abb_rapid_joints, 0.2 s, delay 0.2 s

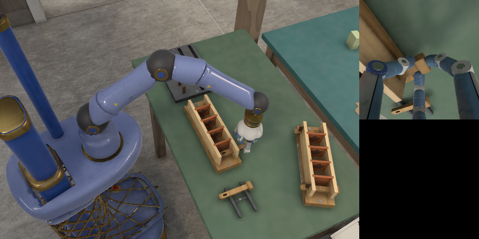R joints 29 42 -14 79 12 60 27, 494 -334 60, 1 1 -100, 29 -96 -1, 17, tips 0 -15 145, 16 9 145, -15 9 145. Torso joints 506. Base. Camera -102 -747 1153, 34 48 -81, 81 -59 -1
MoveAbsJ [28.9,42.3,-14.3,78.9,11.9,60.4,27.4], vmax, fine, tool0;
g_MoveTo 17.4;
Set_thumb [0.0,-14.9,145.3];
Set_index [15.5,9.5,145.4];
Set_middle [-14.5,8.9,145.3];
Set_torso [505.9];
Set_base [0.0,0.0,0.0];

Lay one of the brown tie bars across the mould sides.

MoveAbsJ [29.0,40.9,-14.4,81.6,11.8,59.2,26.8], vmax, fine, tool0;
g_MoveTo 2.4;
Set_thumb [0.0,6.2,133.3];
Set_index [-12.7,-7.2,124.2];
Set_middle [13.3,-6.2,125.2];
Set_base [0.0,-0.1,0.0];
